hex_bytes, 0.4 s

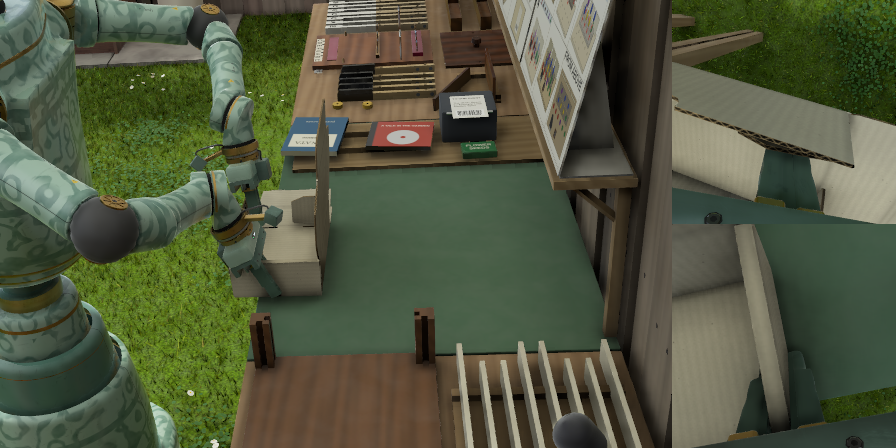R -173 940 1375, 43 90 -2, -4 0 -100, 9. L -211 916 1568, 15 96 -24, 10 23 97, 0. Base. Camera 1759, -3 51 86, 100 7 0

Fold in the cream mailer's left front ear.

800800800800800800F037A578D5E586E64E896FFF800800800
